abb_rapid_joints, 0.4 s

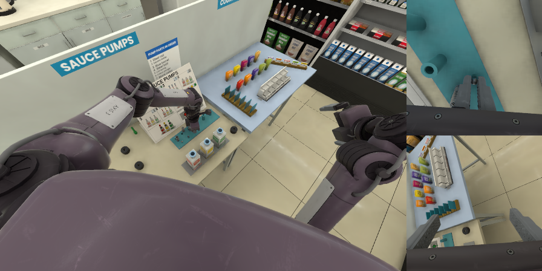R joints 6 -2 9 135 18 -102 23, 494 -290 1192, 64 0 -77, -58 -65 -49, 110. L joints 70 18 -120 46 -50 9 68, 558 220 815, 0 0 -100, -85 -52 0, 9. Torso joints 887. Base. Camera 120 21 1581, 47 16 -87, 31 -95 0
T_ROB_R: MoveAbsJ [6.2,-1.9,8.9,134.9,17.7,-101.6,23.4], vmax, fine, tool0;
T_ROB_R: g_MoveTo 110.0;
T_ROB_L: MoveAbsJ [69.9,17.9,-120.5,45.5,-49.6,9.4,67.8], vmax, fine, tool0;
T_ROB_L: g_MoveTo 9.4;
Set_torso [886.5];
Set_base [0.0,0.0,0.0];

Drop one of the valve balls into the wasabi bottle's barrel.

T_ROB_R: MoveAbsJ [6.0,-2.1,9.0,134.9,17.7,-101.2,23.1], vmax, fine, tool0;
T_ROB_L: MoveAbsJ [79.5,22.6,-119.8,61.3,-55.5,6.3,64.9], vmax, fine, tool0;
T_ROB_L: g_MoveTo 6.8;
Set_torso [887.8];
